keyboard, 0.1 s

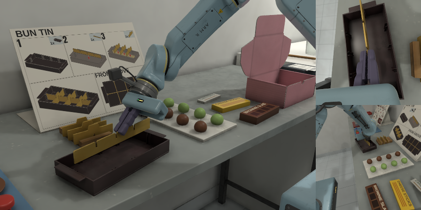R -78 292 673, -47 66 -59, -78 0 62, 2. Camera 369, 0 33 94, 100 -2 0

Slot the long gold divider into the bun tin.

> f2 s2 x2
